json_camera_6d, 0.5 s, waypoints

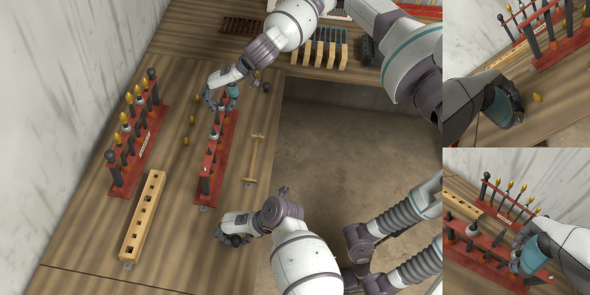R 0 -142 1393, 1 64 77, -98 -15 13, 30, tips 22 33 153, 33 83 154, 8 83 154. L 46 276 1241, 1 63 78, 98 15 -13, 25, tips 22 -35 153, 34 -80 154, 9 -81 154. Camera 1172, 0 -63 -77
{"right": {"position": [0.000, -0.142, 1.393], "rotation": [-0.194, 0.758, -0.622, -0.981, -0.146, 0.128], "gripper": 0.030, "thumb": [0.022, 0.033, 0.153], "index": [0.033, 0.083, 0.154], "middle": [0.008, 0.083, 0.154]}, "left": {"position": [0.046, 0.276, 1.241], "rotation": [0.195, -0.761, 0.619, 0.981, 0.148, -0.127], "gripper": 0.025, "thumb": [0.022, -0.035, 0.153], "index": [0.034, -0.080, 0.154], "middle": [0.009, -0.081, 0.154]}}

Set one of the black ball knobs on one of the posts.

{"right": {"position": [0.003, -0.178, 1.355], "rotation": [-0.206, 0.755, -0.622, -0.979, -0.156, 0.134], "gripper": 0.034, "thumb": [0.022, 0.031, 0.153], "index": [0.033, 0.085, 0.154], "middle": [0.009, 0.085, 0.154]}, "left": {"position": [0.029, 0.212, 1.213], "rotation": [0.200, -0.757, 0.622, 0.980, 0.155, -0.126], "gripper": 0.011, "thumb": [0.023, -0.050, 0.149], "index": [0.033, -0.073, 0.152], "middle": [0.008, -0.073, 0.151]}}
